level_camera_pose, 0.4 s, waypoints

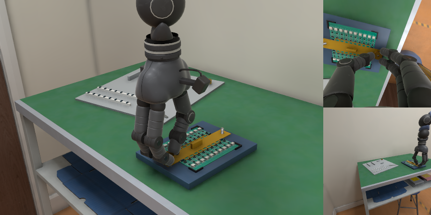R -8 365 617, 0 100 -1, -65 -1 -76, 11, tips 0 -18 176, 15 17 178, -15 16 178. Camera 1189, -2 41 91, 100 5 0
R498591404500600499435499424011t500500500i500500500m500500500

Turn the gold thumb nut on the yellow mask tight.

R499591403500600500400500493000t500508497i500495499m500495498
